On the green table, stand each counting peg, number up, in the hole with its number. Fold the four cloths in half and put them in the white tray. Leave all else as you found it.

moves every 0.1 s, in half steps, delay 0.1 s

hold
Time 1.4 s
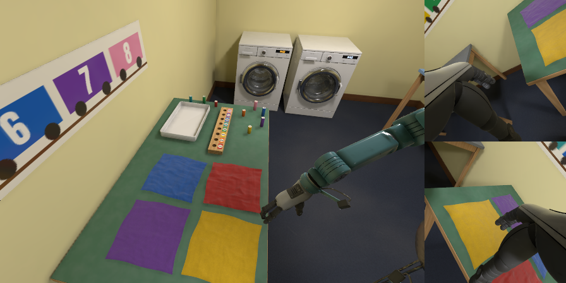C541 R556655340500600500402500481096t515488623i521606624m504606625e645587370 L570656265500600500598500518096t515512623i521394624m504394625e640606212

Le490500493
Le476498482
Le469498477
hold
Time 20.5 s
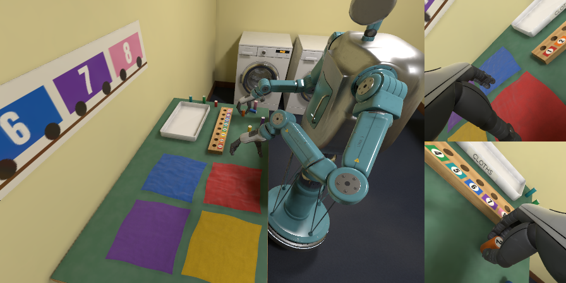C541 R553694550500600499402500521017t515531624i521563625m504563625e649641546 L536654412500600500598500479096t515512623i521394624m504394625e591617341

Rt500501500
R500496500
R500486500t500501500i499500500m500499500
R500468500500498500500
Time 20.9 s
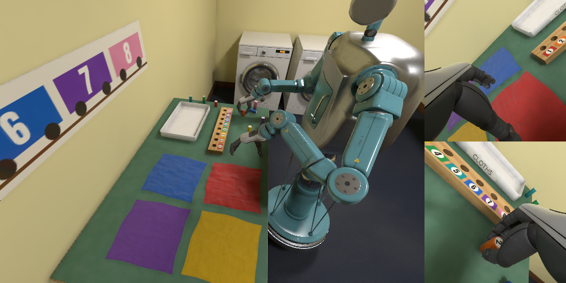C541 R553694550500600499402500521017t515530624i521562625m504563625e649641546 L536654412500600500598500479096t515512623i521394624m504394625e591617341

R500448500t500500499
R491442484
R474452459t500499500i501500500
R459470441502500499500
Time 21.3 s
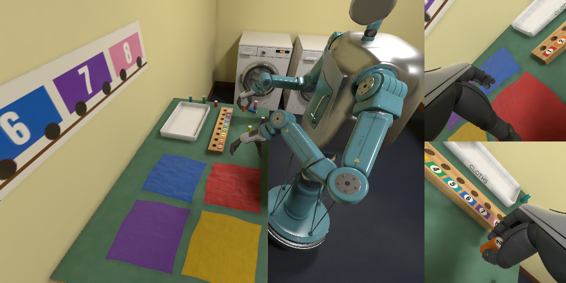C541 R552683548500600500402500520018t515530624i521563625m504563626e649640548 L536654412500600500598500479096t515512623i521394624m504394625e591617341

R453486430503500501500t500500501
R450496425t500501500i500501500m500501500
R449500423499500503500
R449500423t500502500
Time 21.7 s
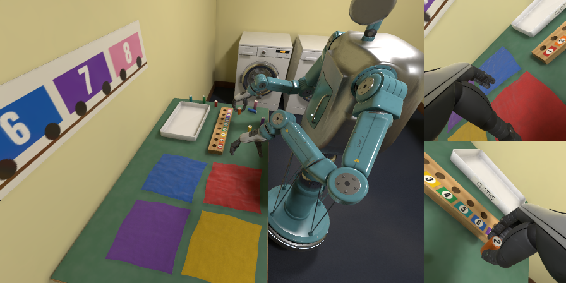C541 R540680531499600501402499521019t515529624i521563625m504563626e635644537 L536654412500600500598500479096t515512623i521394624m504394625e591617341

R449500423t500501500
R449498423501498502500e446494462
R449498423t500499500e443484485
R451500427499500503500e440476500
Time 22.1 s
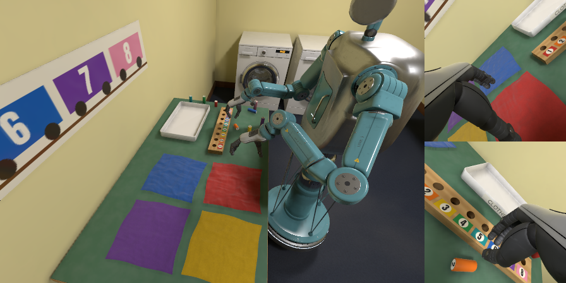C541 R530680516498600501402498520018t515530624i521563625m504564626e626644530 L536654412500600500598500479096t515512623i521394624m504394625e591617341

R469500455e462484501
Re489494502
R502500499
hold
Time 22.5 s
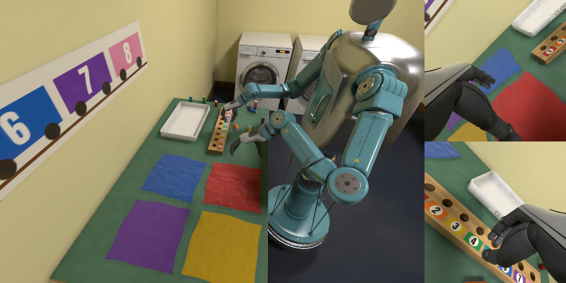C541 R525680508497600501402497520019t515529624i521563625m504564626e618640530 L536654412500600500598500479096t515512623i521394624m504394625e592617341

hold
R506500499t500497500i500504500m500504500
R513500499t500491500i500510500m500510500
R526502497i500509500m500509500
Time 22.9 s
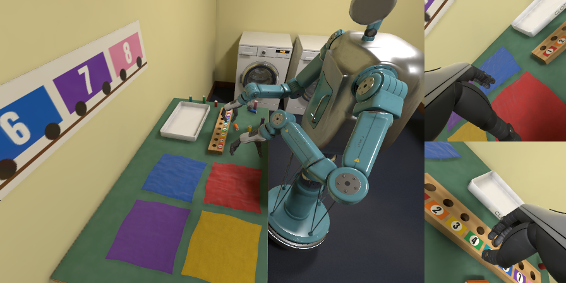C541 R526680508497600500402497520023t515528624i521565625m504566626e618640530 L536654412500600500598500479096t515512623i521394624m504394625e592617341

R538502494
R549502493499500498500
R553502492
R556502493501500497500
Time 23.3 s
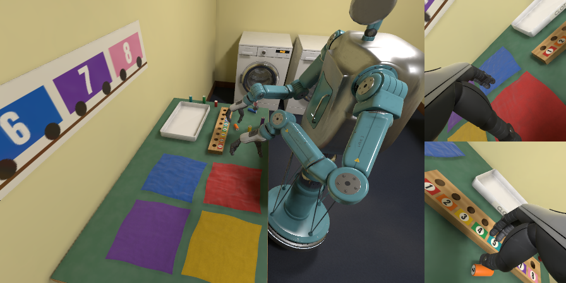C541 R534681507498600500402498520037t515521624i521573625m504573626e625643531 L536654412500600500598500479096t515512623i521394624m504394625e592617341

R556502493
R556502493
R556502493499500498500
R555504491
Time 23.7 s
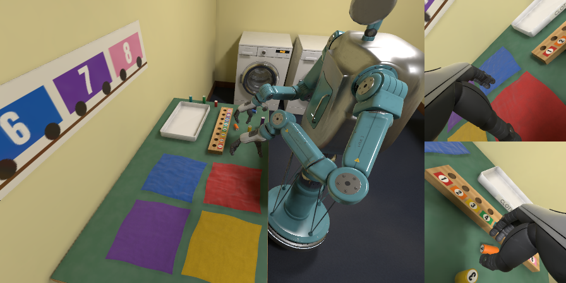C541 R548681505499600500402499520038t515521624i521573625m504573626e638645533 L536654412500600500598500479096t515512623i521394624m504394625e592617341

R553510492501502497500
R538528494e532500507
R519544496499500498500e519500505
R505548501
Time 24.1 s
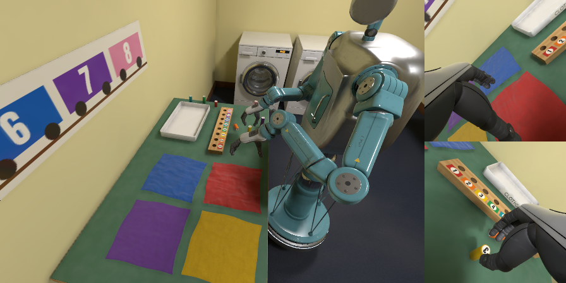C541 R556685504500600500402500521038t515521624i521573625m504573626e644646534 L536654412500600500598500479096t515512623i521394624m504394625e592617341

R502544499
R502532499
R500518500
R498508501
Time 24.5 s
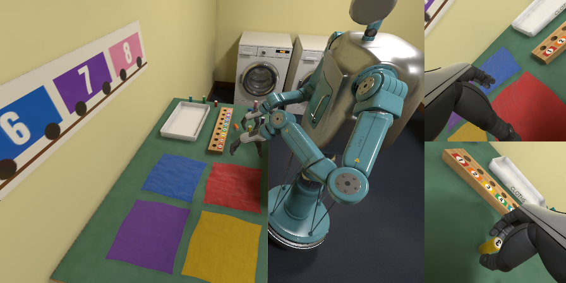C541 R557693504500600500402500521038t515521624i521573625m504573626e646646533 L536654412500600500598500479096t515512623i521394624m504394625e592617341

hold
hold
Rt500503500i500497500m500497500
Rt500506500i500495500m500494500
Ri500495500
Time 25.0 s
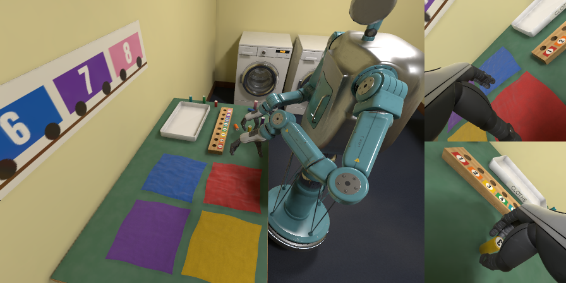C541 R557694504500600500402500521035t515522624i521572625m504572626e646646533 L536654412500600500598500479096t515512623i521394624m504394625e592617341

Rt500505500i500495500m500494500
Rt500504500i500495500m500494500
Rt500504500i500495500m500494500
Rt500504500i500495500m500494500
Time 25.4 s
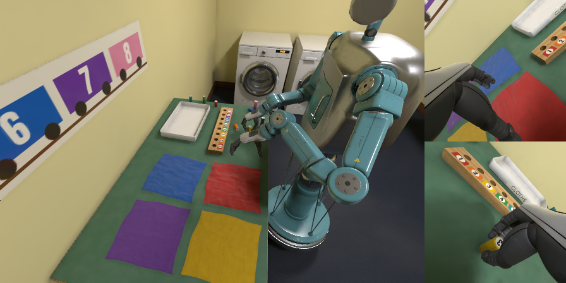C541 R556694504500600500402500521020t515529624i521564626m504563626e646646533 L536654412500600500598500479096t515512623i521394624m504394625e592617341

Rt500504500i500494500m500494500
Rt500499500i500494500m500499499
Rt500501500i500499500m500498499
Rt500507499i500498499m500497499
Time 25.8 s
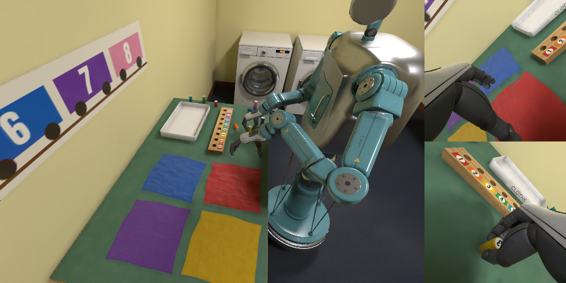C541 R556694504500600500402500521017t515528625i521560626m504561626e646646533 L536654412500600500598500479096t515512623i521394624m504394625e592617341

Rt500508498
hold
Ri499497499
Rt500505499
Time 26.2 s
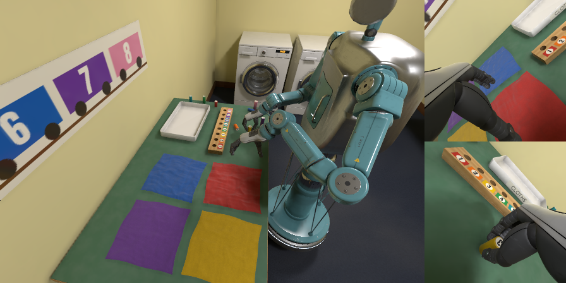C541 R556694504500600500402500521015t515530624i522561626m504561626e646646533 L536654412500600500598500479096t515512623i521394624m504394625e592617341

hold
hold
hold
R500498500
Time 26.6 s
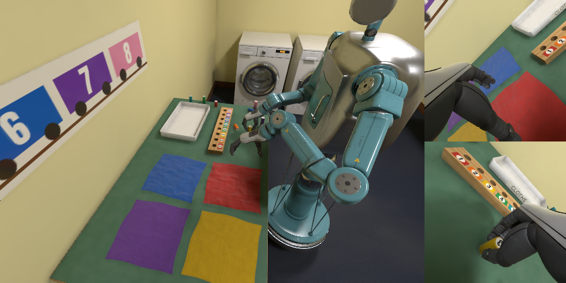C541 R556694504500600500402500521016t515530625i521561626m504560626e646646533 L536654412500600500598500479096t515512623i521394624m504394625e592617341

hold
R500498500
R500498500
R500496500
hold
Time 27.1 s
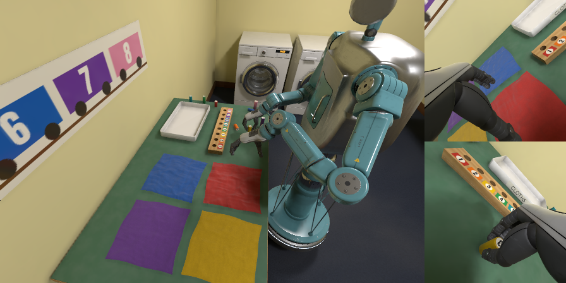C541 R557693504500600500402500521016t515530625i521561626m504560626e646646533 L536654412500600500598500479096t515512623i521394624m504394625e592617341

R500498500
R500498500
R500498500
R500498500
hold
